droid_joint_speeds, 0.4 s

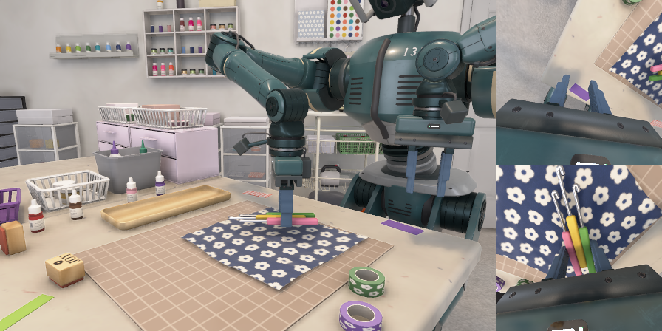R joints 103 16 -117 99 -80 66 -58, 422 -35 43, -1 -1 -100, -70 -72 1, 40. L joints 127 46 -126 140 -79 66 105, 288 165 114, 1 -1 -100, 36 -93 1, 36. Torso joints 271. Base. Camera 889 360 271, -67 -71 -21, -73 68 -1

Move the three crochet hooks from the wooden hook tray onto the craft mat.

[-0.12, -0.07, -0.05, -0.06, -0.10, -0.09, 0.09, 0.67, 0.02, -0.01, -0.01, 0.01, 0.00, -0.01, 0.88, 0.68, -0.001, 0.000, 0.000, 0.000]
